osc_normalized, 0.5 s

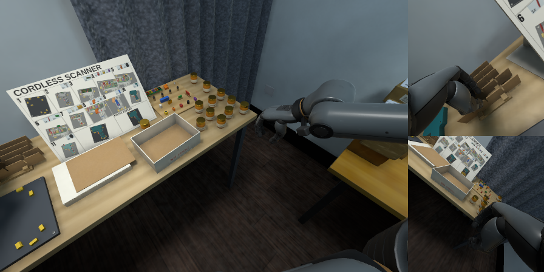R 472 -307 169, 1 0 -100, 87 49 0, 24, tips 17 26 123, 25 67 124, 6 67 125, -13 40 66. L 628 599 87, 5 5 -100, -91 -41 -7, 12, tips 17 -32 124, 25 -61 125, 6 -61 124, -13 -40 67. Base. Camera 127 -18 611, 66 -15 -74, -22 -97 0

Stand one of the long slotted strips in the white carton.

[0.000, 0.000, 0.000, 0.000, 0.000, 0.000, 0.50, 0.000, 0.000, 0.000, 0.000, 0.000, 0.000, 0.000, 0.000, 0.000, 0.000, 0.000, 0.000, 0.006, -0.030, -0.156, -0.007, -0.028, -0.001, 0.75, 0.000, 0.000, 0.000, 0.000, 0.000, 0.000, 0.000, 0.000, 0.000, 0.000, 0.000, 0.000, 0.000, 0.000, 0.000]
